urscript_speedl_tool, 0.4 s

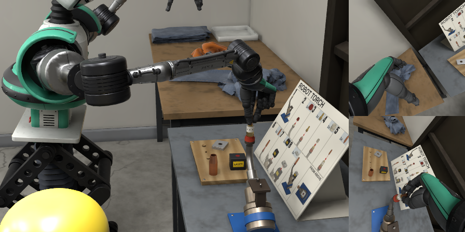R 192 493 1195, -2 100 0, 54 1 84, 1, tips 14 36 125, 24 53 125, 6 51 124, -10 40 65, -21 39 59. L 29 314 1857, 0 100 0, -100 0 -9, 96, tips 15 12 123, 21 -106 124, 4 -106 125, -13 -107 122, -28 -104 102. Base. Camera 777, -1 38 93, 100 2 0

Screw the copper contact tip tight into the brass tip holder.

speedl(in_tool([-0.001, -0.002, -0.001, -0.01, 0.01, 1.75]), a=5) # right
rq_move(255) # right
set_thumb([0.004, 0.010, -0.003]) # right
set_index([-0.003, -0.012, -0.005]) # right
set_middle([0.000, -0.003, -0.003]) # right
set_ring([0.000, 0.000, -0.005]) # right
set_little([0.004, 0.001, -0.007]) # right
speedl(in_tool([0.000, 0.000, 0.000, 0.00, 0.00, 0.00]), a=5) # left
rq_move(0) # left
set_thumb([0.000, 0.000, 0.000]) # left
set_index([0.000, 0.000, 0.000]) # left
set_middle([0.000, 0.000, 0.000]) # left
set_ring([0.000, 0.000, 0.000]) # left
set_little([0.000, 0.000, 0.000]) # left
set_base([0.000, 0.000, 0.000])
